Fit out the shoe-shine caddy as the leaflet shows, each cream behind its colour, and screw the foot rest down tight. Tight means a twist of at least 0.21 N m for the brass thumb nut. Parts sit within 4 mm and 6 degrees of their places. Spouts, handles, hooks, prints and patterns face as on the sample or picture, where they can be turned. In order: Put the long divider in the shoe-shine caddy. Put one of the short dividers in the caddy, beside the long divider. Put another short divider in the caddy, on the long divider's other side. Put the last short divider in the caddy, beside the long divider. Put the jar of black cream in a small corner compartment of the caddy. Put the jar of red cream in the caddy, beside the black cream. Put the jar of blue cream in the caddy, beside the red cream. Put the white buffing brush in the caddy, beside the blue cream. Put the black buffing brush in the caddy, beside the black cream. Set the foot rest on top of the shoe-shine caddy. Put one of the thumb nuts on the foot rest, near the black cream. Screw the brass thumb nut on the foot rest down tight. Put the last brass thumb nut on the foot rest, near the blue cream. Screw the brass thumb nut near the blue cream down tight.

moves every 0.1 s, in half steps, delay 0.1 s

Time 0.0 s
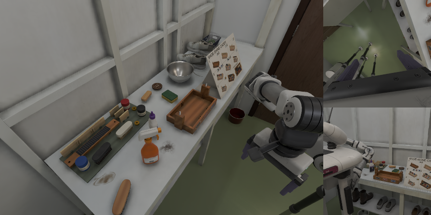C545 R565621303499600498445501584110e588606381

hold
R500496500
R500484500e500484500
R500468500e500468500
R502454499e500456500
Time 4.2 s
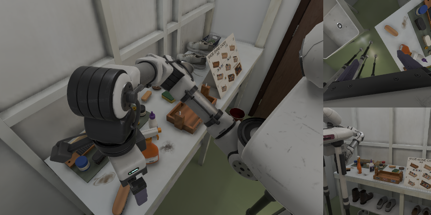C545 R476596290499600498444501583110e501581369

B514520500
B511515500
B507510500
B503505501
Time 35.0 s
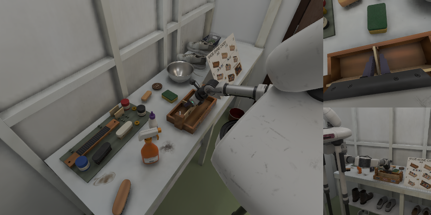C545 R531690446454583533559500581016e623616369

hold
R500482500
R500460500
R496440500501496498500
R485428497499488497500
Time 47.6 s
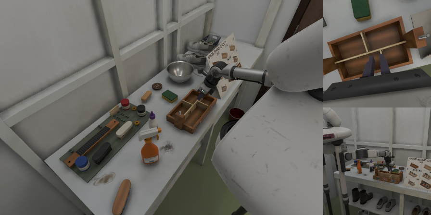C545 R546672443477595522568499574016e621597366

R393488496502532504500e449504560
R393492496502532504508e446510562
R393496496503534502500e433500564
R393498496503536502500e421490563
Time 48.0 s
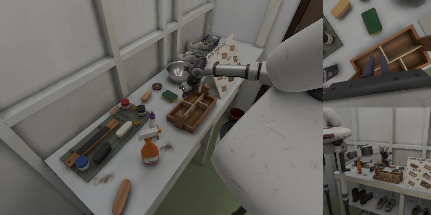C545 R524668442482594528583499556016e611596378

R393500496503536502500e416512567
R395502497503538502500e407520566
R396502495503538502500
R396500495504538500500
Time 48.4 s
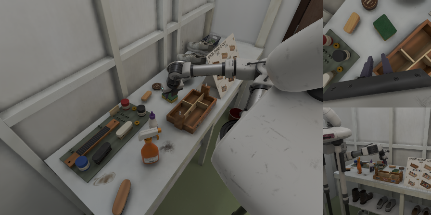C545 R501668441489593535595499532024e593598392

R396500495504538500500
R396500495504538500500
R396502495503538499500
R394500494503538499500
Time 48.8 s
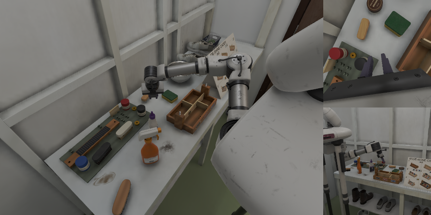C545 R479668440499592540600499505024e567597401

R396502492504536500500
R397502493506534499500
R397502493504534498500
R394500494503532499500
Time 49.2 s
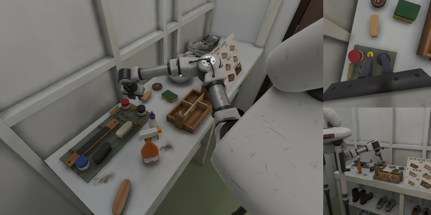C545 R459668438509591541598499481024e539600403

R394502494503530499500
R399506494506530499500
R409516494504526498500e373536442
R422522495503520499500e391536440
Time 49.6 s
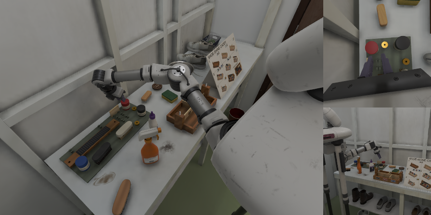C545 R436668437519590539591499458024e510607396

R447526497503514499500
R472530499503510499500
R489524502
R498516503
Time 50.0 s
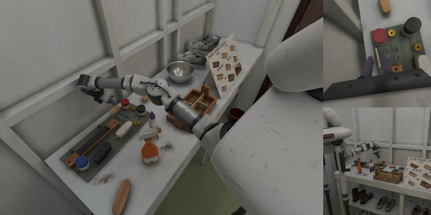C545 R421674435526589537583499444024e492614385

R502508501
R502504501
hold
hold
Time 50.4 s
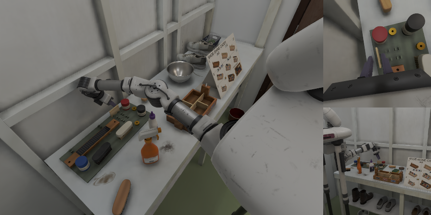C545 R421676436526589537583499444024e491615385

hold
R502512501
R503526502501500503500
R503536502
R503538502501500503500
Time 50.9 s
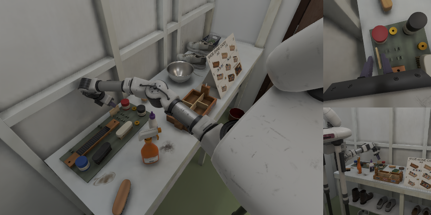C545 R422679436525589538583500444024e492616385

R502536504
R503532502499500502500
R500526500
R500520500
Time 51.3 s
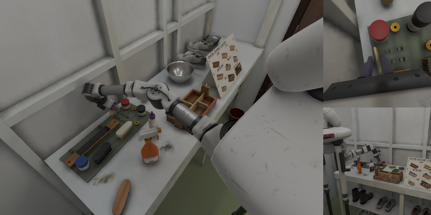C545 R422686437524590537583501444024e493620386

R500512500
R500504500
hold
R500500500500500500476
R500500500
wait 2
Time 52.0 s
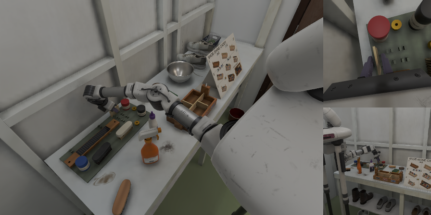C545 R422689437524590537583501444024e493622386

hold
hold
hold
hold
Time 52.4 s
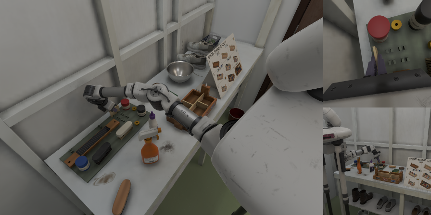C545 R422689437524590537583501444005e493622386

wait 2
R500486500
R500470500
R500452500
R500440500
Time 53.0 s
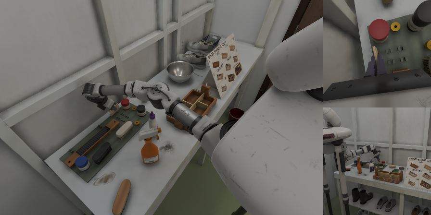C545 R422686437524590537583501444005e493620387

R499432502
R500432500
R500442500
R500456500
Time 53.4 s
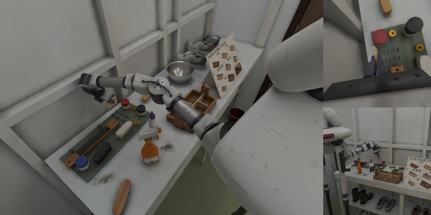C545 R422671437524590537583501444005e494613387

R500478500
R500492500
hold
hold
B500499500
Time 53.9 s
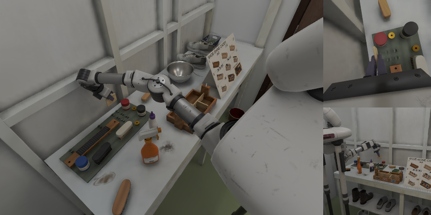C545 R422667437524590537583501444005e494610386

B498494500
B494485500
R502500501 B491476500
B489471500
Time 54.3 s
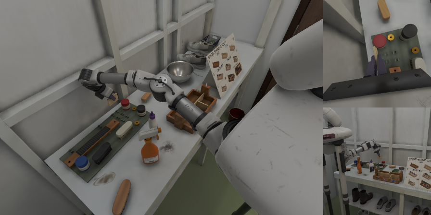C545 R426667438524590537583501444005e497610387

B489472500
B492478500
B496488500
hold
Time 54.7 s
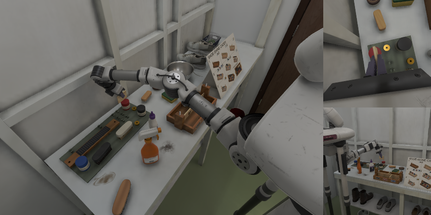C545 R437666443524590537583502444005e508610392

hold
hold
hold
hold
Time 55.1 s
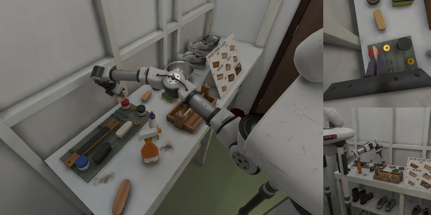C545 R437667443524590537583501444005e509610392

hold
hold
R516500498500494500500
R535500494500490500500
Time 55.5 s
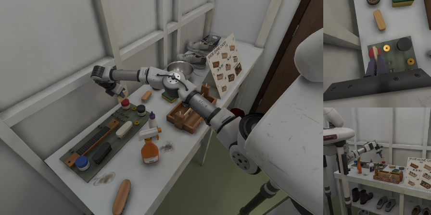C545 R437667443524590537583501444005e509610392

R558500492500484500500
R571500489500476500500
R585500486499470502500
R595500482499464502500
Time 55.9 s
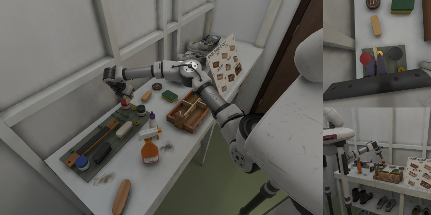C545 R450667441518589542590502457005e525604401

R599500483498460499500
R599502483498458499500
R599502483498458499500e634488513
R599502483500456500500e638508508
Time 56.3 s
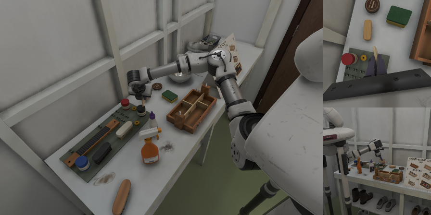C545 R471668437505589545599501485005e553596408

R597502482500456500500e638508496
R597500482500456500500
R596500481500454500500
R597502482500454500500
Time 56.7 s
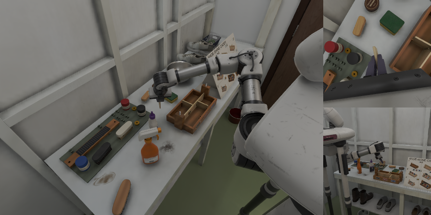C545 R492668433491589544598501518005e583596407

R597502482500456500500
R597502482500456500500
R596502481500456500500
R597504479500458500500
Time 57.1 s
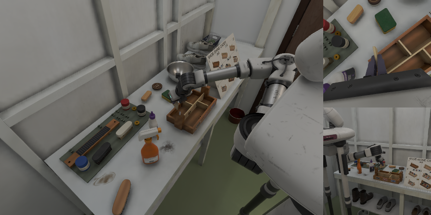C545 R513669429477589539587501550005e611596395

R598506480501462498500
R597510482501464498500
R585520483500468500500
R568528487500474500500
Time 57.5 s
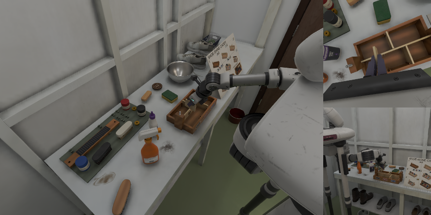C545 R534671425467589531570500572005e634599376

R544532490500480500500
R522530495501488498500
R507524497501494498500
R501518498
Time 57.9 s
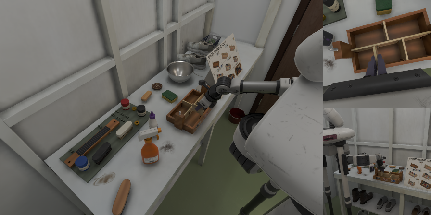C545 R542677423464589527560500580005e642605366

hold
hold
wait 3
R499502502
R495504504
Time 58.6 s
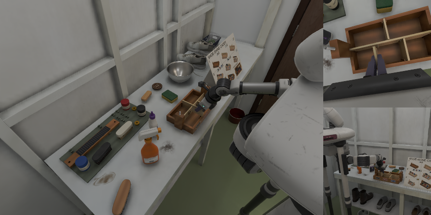C545 R542679423464589527560500580005e642606366

R492506505
R491506506498500499500
R493506507
R494508506
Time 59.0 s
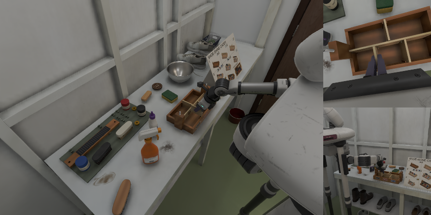C545 R541680424464589527560500580005e641607368

R495508504501502498500
R496508502
R497510501500500500500
R500512500
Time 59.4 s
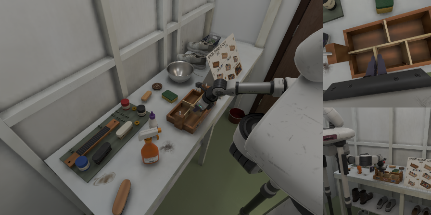C545 R540681425465590527560499580005e640607370

R502512501
R500512500
R500512500
R500512500
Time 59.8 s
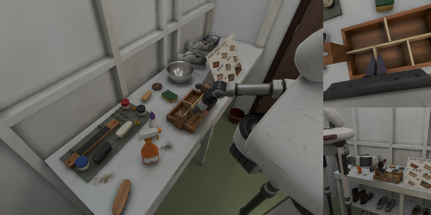C545 R540684425465590527560500580005e640609371

R500512500
R500512500
R500510500
R500510500
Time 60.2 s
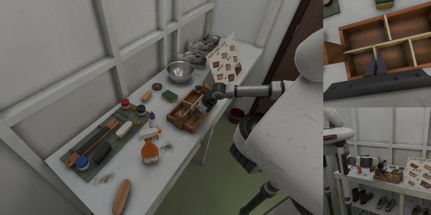C545 R540687425465590527560500580005e640610371

R500512500
R498512499
R498512499
R500510500
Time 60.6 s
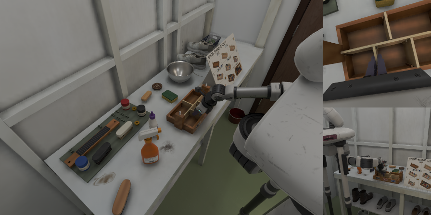C545 R540689425465590527560500580005e640612372

hold
R500500500
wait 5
R500500500500500500511
hold
hold
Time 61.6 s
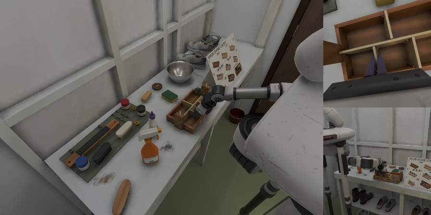C545 R540690425465590527560500580005e640612372

hold
hold
hold
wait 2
R500482500
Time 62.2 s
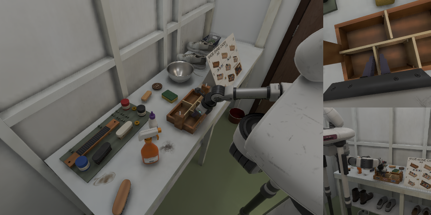C545 R540690425465590527560500580016e640612372

R499462502
R496440502500496500500
R487428501502490501500
R462430504501480503500
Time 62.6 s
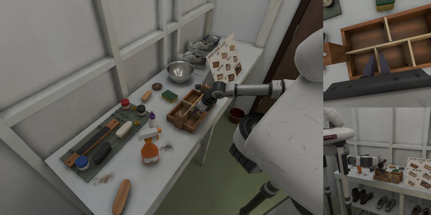C545 R539683425464590527559500581016e640608371

R434440510501472503540
R410456514502466504540
R399472513503464507540
R391484513503460507540
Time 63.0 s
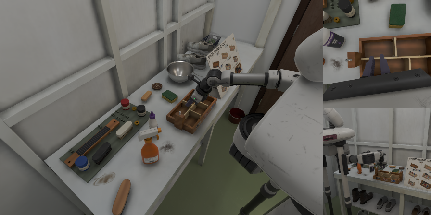C545 R527670427458589520543500590016e633604378

R391490513501458506540
R391494513501458506540
R393498512500458507540
R393500512500458507531
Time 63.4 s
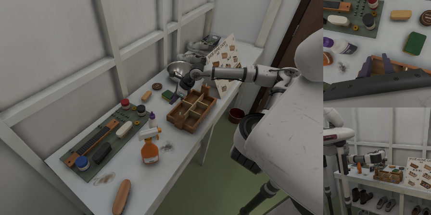C545 R506667429451587509517500598030e618611395

R393500512500458507500
R394500513501460506500
R397504512501462506500
R408512510500468504500
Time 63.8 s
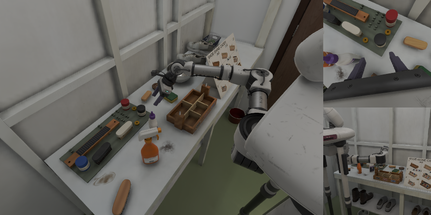C545 R483667432447584492486501599068e597619407

R422520510500474504500
R448526507500482504500
R473528502501488503500
R490522501
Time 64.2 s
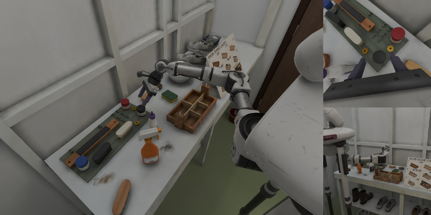C545 R463670434447582478463500593068e579625412

R497516501
hold
hold
R502500501
